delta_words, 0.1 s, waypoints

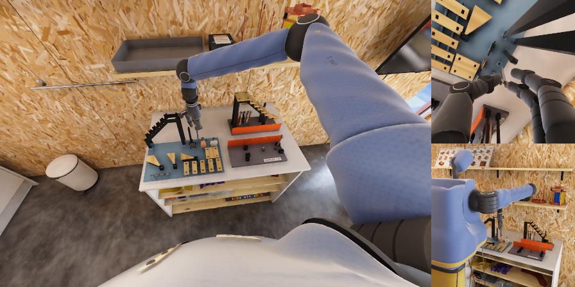R -125 664 656, -2 99 11, -55 -10 83, 14, tips 0 -15 175, 15 24 178, -15 18 176. Head -9 52. Camera 838, 0 79 62, 100 0 0

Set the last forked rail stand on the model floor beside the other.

R right 13 up 29 near 3 close 14t500506498i500500501m500491497 E505498
